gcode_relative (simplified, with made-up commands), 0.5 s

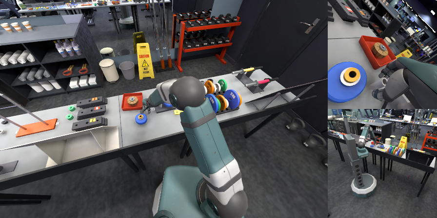R 516 410 831, 0 -1 -100, 76 65 -1, 35, tips 15 22 124, 21 71 125, 4 72 125. Base. Head 11 53. Camera 13 188 1543, 60 12 -79, 19 -98 0

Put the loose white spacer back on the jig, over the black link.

G91 G1 X0.0 Y0.3 Z-6.3 A0.0 B0.0 C0.0 S28.2
M100 (thumb) -0.2 5.1 0.0
M100 (index) 0.0 -3.6 0.0
M100 (middle) 0.5 -4.9 0.0
